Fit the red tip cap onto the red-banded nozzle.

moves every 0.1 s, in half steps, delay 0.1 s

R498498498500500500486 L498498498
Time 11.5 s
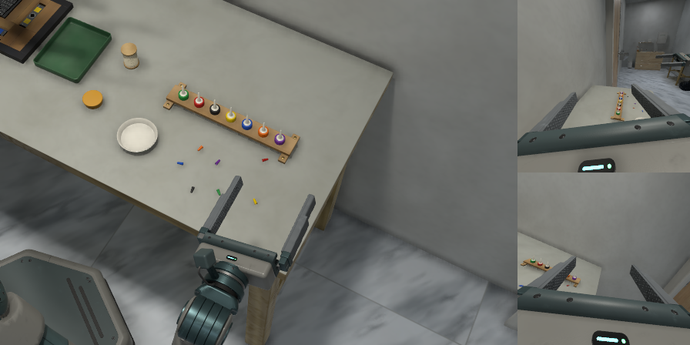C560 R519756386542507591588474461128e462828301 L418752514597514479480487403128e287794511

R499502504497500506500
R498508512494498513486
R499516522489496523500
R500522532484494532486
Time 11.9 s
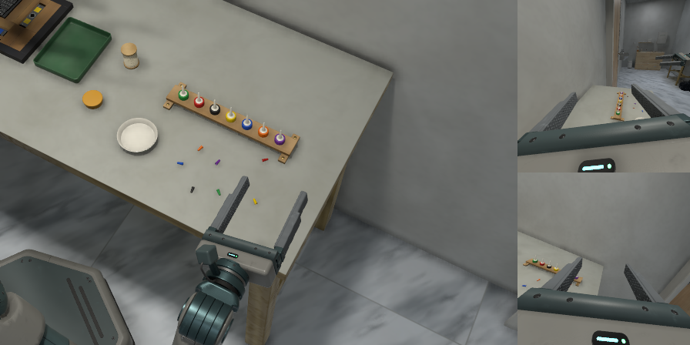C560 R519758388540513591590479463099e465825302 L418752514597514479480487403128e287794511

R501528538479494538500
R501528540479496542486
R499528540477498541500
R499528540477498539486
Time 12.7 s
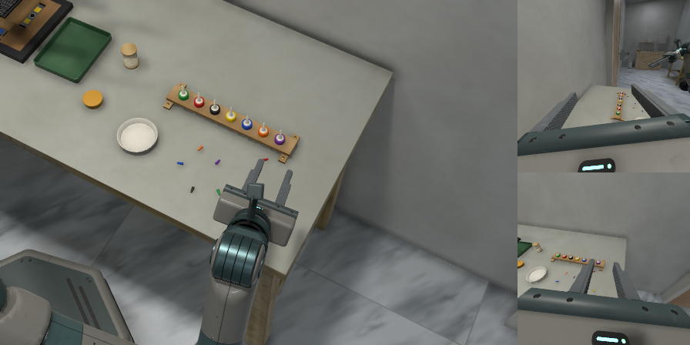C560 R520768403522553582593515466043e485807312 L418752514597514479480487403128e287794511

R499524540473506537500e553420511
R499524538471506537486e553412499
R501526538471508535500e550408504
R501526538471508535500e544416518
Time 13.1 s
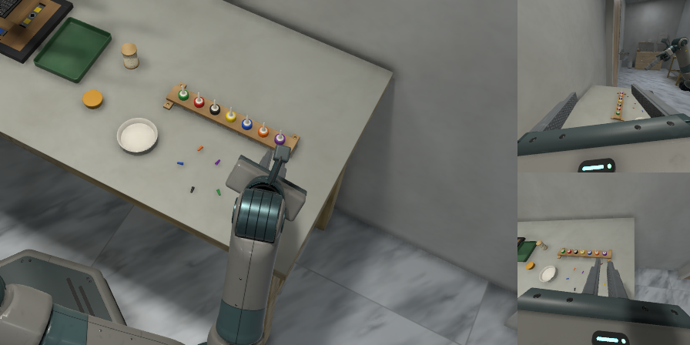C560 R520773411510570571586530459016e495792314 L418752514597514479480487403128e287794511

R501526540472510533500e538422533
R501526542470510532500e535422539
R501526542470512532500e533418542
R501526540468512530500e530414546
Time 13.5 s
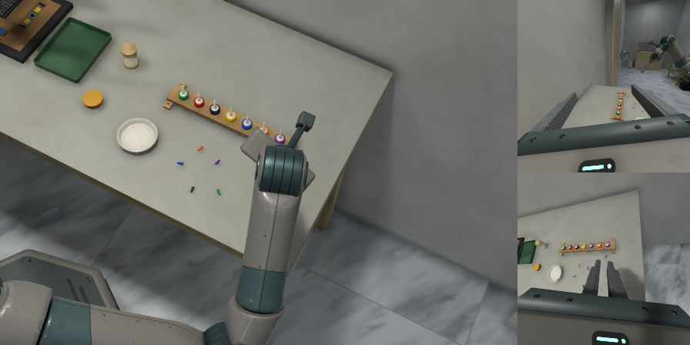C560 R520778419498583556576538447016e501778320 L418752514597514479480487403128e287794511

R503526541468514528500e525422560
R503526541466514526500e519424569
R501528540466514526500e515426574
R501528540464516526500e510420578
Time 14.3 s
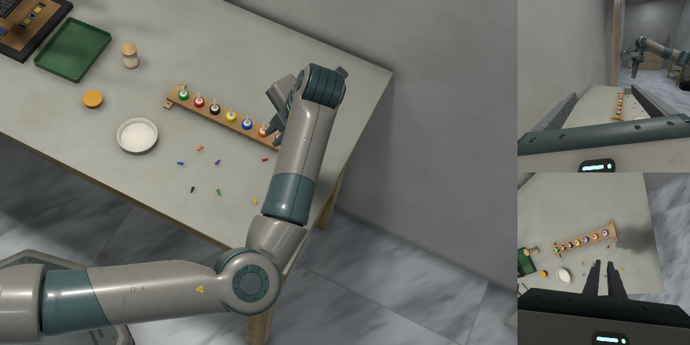C560 R521790434475595519552530420016e505752347 L418752514597514479480487403128e287794511

R497550536462516517500e470458625
R494560531462516515500e459474634 Le502496502
R489578521462516513500
R482598512463514509500
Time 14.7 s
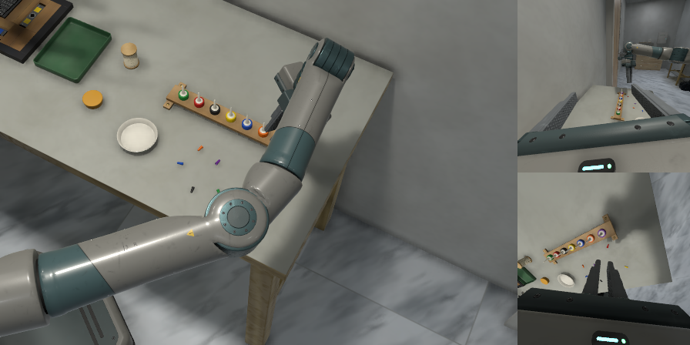C560 R520801441465594499541514410016e499747369 L418752514597514479480487403128e287794511

R480600501469510508500
R480584495477508505500
R487554494486504502500
R493526495
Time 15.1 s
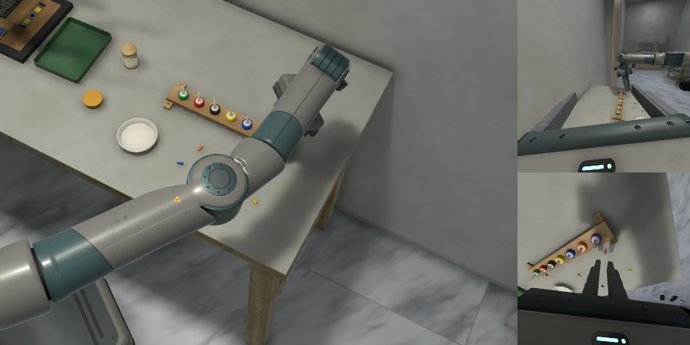C560 R517816441460591486536501407016e492753383 L418753514597514479480487403128e287794511

hold
hold
hold
L501498496
hold
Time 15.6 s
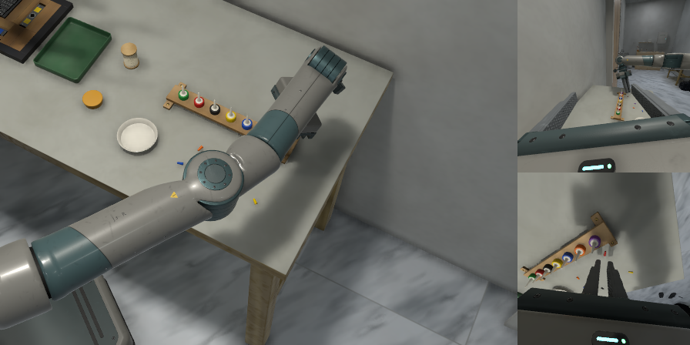C560 R517818441461591485536500407016e491753384 L418752514597514479480487403128e287794511

R497498494
R495496491
hold
hold
hold
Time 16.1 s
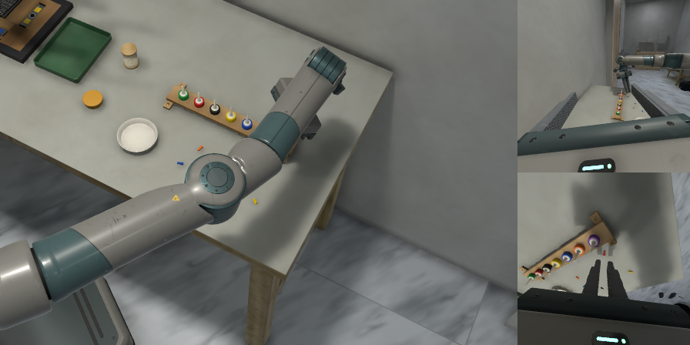C560 R517817440461591485536500407016e492754382 L418752514597514479480487403128e287794511

R496516498
R494532497
R492542497
R492536497
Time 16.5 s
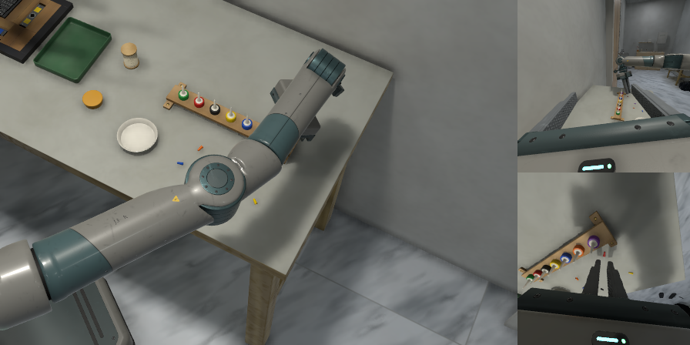C560 R517821441461591485536500407016e492756383 L418752514597514479480487403128e287794511

R493528495
R493518495
hold
R496502498
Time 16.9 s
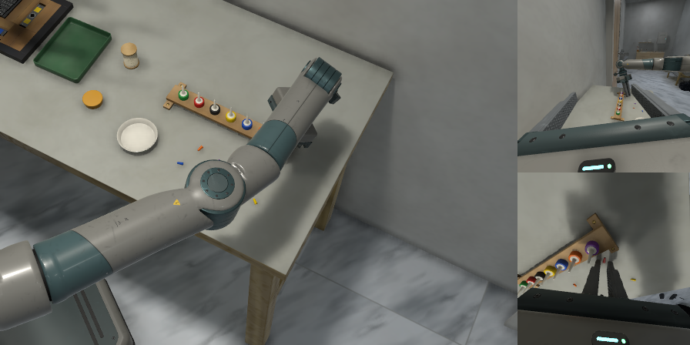C560 R516826440461591485536500407016e492759382 L418752514597514479480487403128e287794511

hold
hold
R499498496
R499498496500498500497
hold
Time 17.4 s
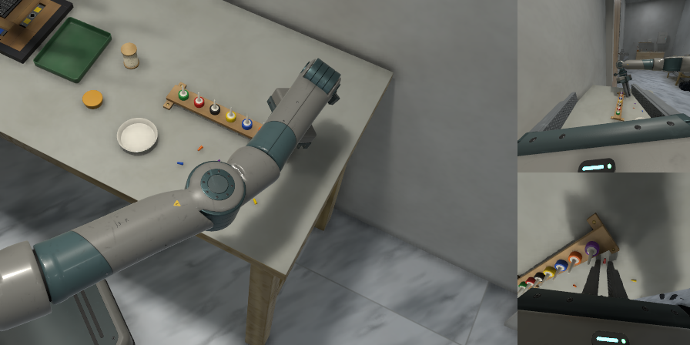C560 R516826440461591485536500407013e492759382 L418752514597514479480487403128e287794511

R499498496500500498497
hold
R499498496502500500497
hold
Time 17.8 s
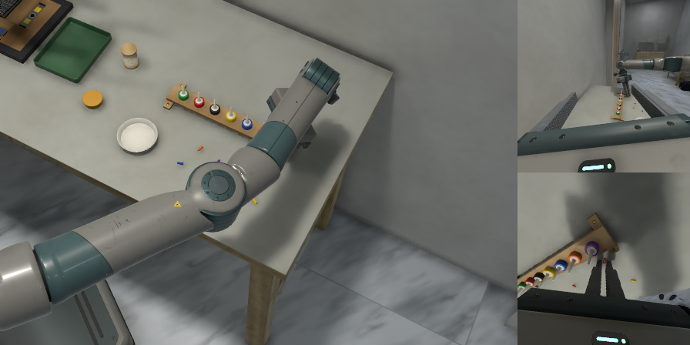C560 R516826440461591485536500407005e492759381 L418752514597514479480487403128e287794511

hold
R496498498500500500500
hold
R498498498500500500496
R499498496500500500497
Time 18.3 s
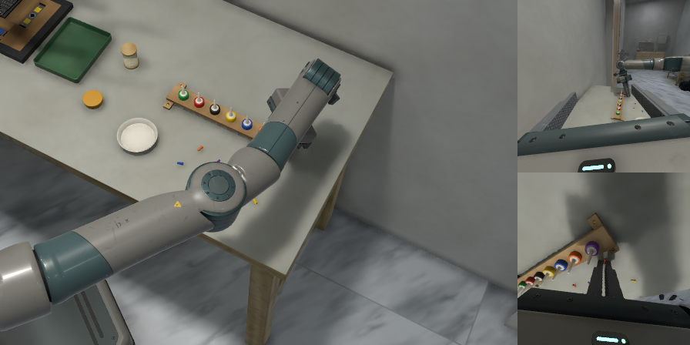C560 R516826440461591485537500407006e492759382 L418752514597514479480487403128e287794511

hold
R499498496500500500509
hold
hold
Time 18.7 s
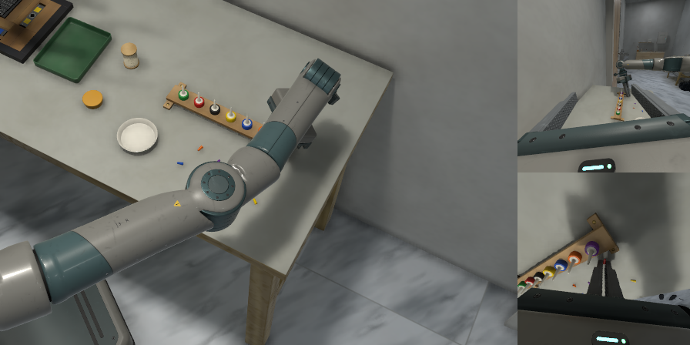C560 R516826440461591485537500407006e492759382 L418752514597514479480487403128e287794511

hold
R496480498501500496504
R496458498503500492500
R499422496508500487500
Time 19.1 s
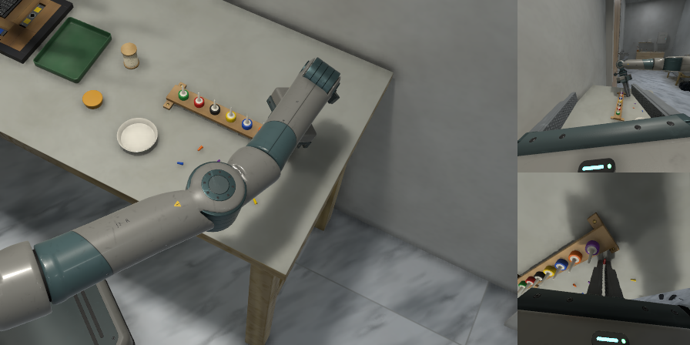C560 R516824441463592485537499407006e493757380 L418753514597514479480487403128e287794511

R496394498511500479500
R492382499514500472500e539422430
R487386504514500468500
R478408513517500464500
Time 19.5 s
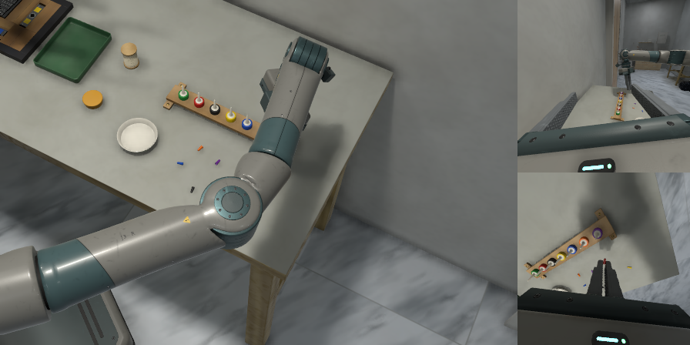C560 R515805441479597492537500407006e500745366 L418752514597514479480487403128e287794511

R469432524519500462500
R462454531519498460500
R459468535519498460500
R457478537519498460500
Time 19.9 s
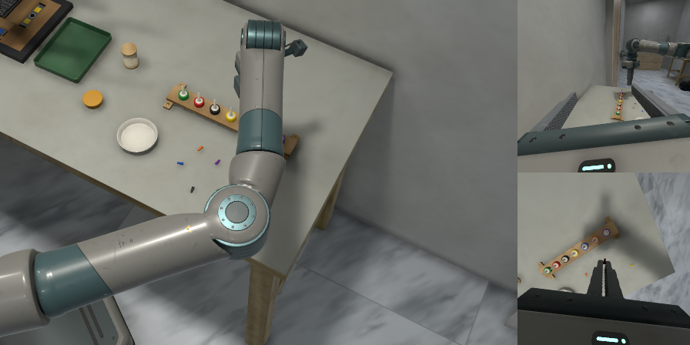C560 R509795446503600503538501407006e502738360 L418752514597514479480487403128e287794511

R457484539519500458500
R455490541517500458500
R452494542517500458500
R452496544517498458500
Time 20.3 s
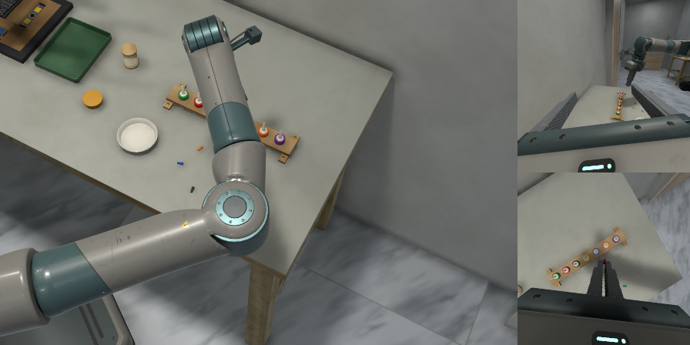C560 R501793454529595513538501408006e501735362 L418752514597514479480487403128e287794511

R452498544517498458500
R454500543517498458500
R454502543519500458500
R454504543519500458500
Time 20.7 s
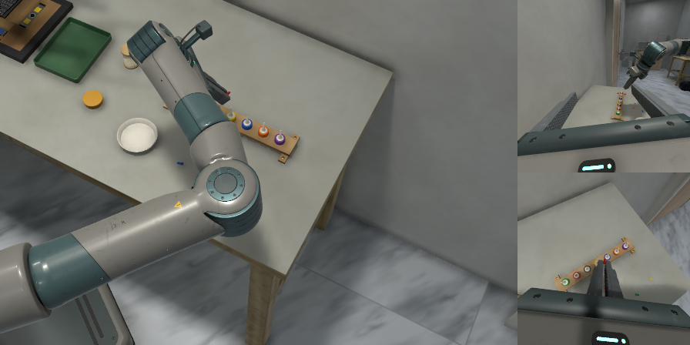C560 R493794462552582523539501408006e498734371 L418752514597514479480487403128e287794511

R454504543517500458500
R454506543517498458500e453502585
R456510541518500456500e444482590
R459514537518500456500e431466596
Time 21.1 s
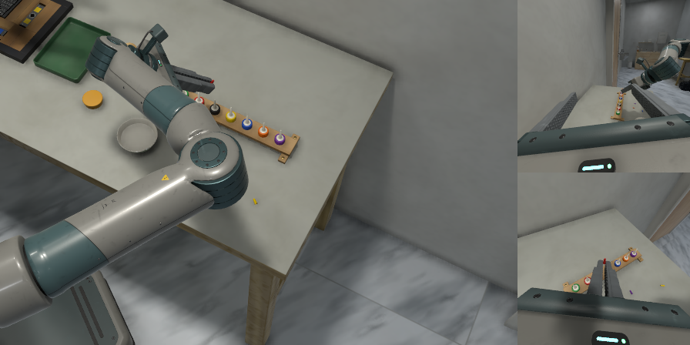C560 R485795470571563531540501408006e490734385 L418752514597514479480487403128e287794511

R463522536517500458500e416462604
R474546527515500460500e419492597
R484566518515500462500e429536586
R493568505512500471500
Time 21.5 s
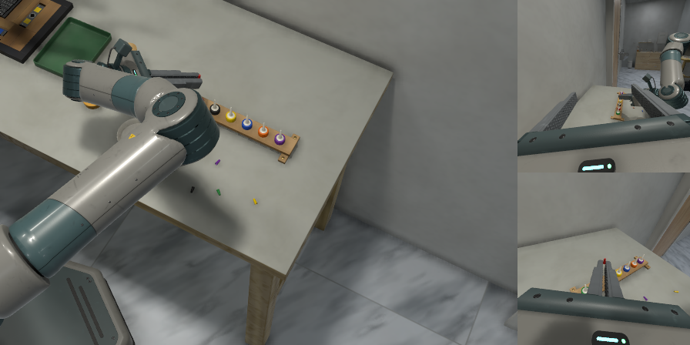C560 R480803476585539536539500408006e477732402 L418752514597514479480487403128e287794511

R496556499506498483500
R498538498
R498524498500500498500
R498512498
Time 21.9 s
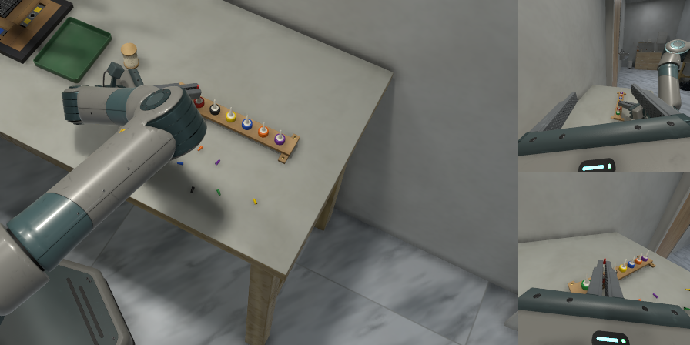C560 R480811476587531538540499408006e473739407 L418752514597514479480487403128e287793511

hold
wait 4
R500498498
R502498498
hold
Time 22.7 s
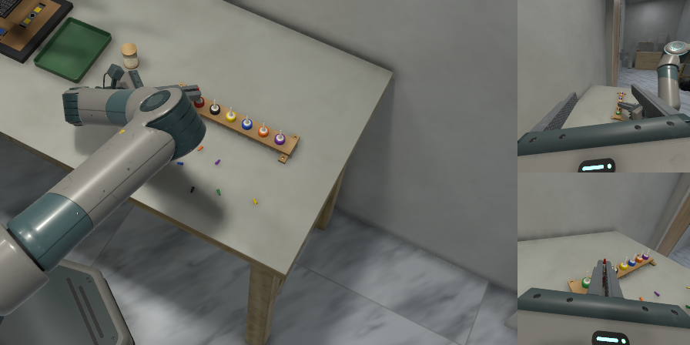C560 R480812476587531538540499408006e473740407 L418752514597514479480487403128e287794511

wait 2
R498500498
R496502498
R496506498
R498508498
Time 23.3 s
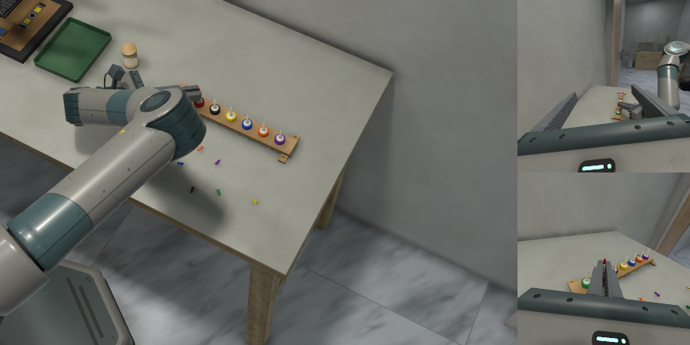C560 R480812476587531538540499408006e473741407 L418752514597514479480487403128e287794511

R500508498
R501506496
R499504496
hold
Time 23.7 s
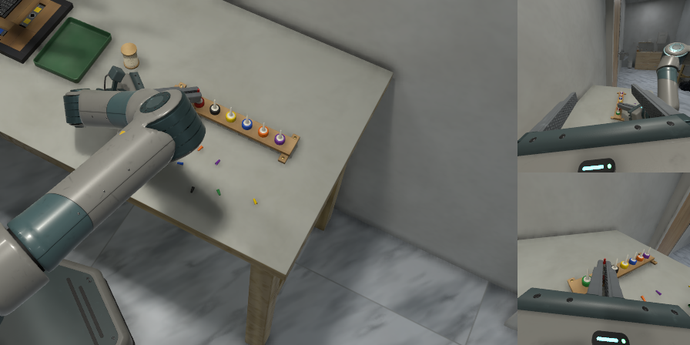C560 R480814476587531538540499408006e473742407 L418752514597514479480487403128e287794511

hold
R498502498
R498506498
R498510498
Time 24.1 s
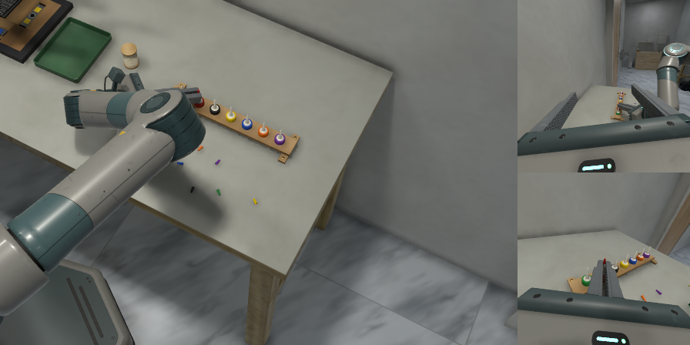C560 R480815476587531537540499408006e473742407 L418752514597514479480487403128e287794511

R498512498
R498512498
R498512498
R498514498
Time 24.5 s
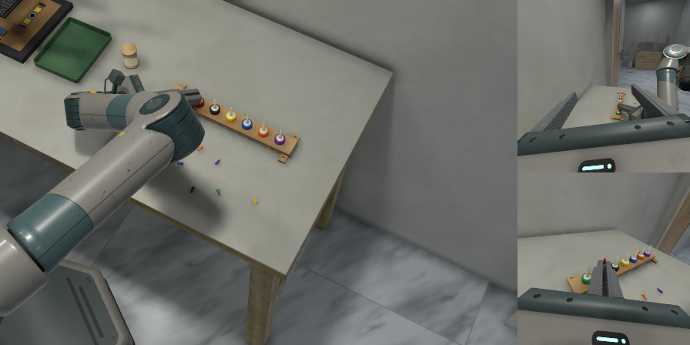C560 R480816476588530538540499408006e472744407 L418752514597514479480487403128e287794511

R498514498
hold
hold
hold
R498502498
